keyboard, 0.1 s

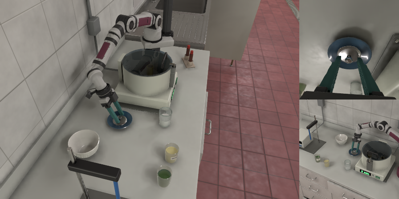R -131 763 735, 37 92 -10, 27 0 96, 42. Camera 1679, 1 66 75, 100 -1 0

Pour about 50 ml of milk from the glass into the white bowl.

> d8 r9 s1 l1 z38
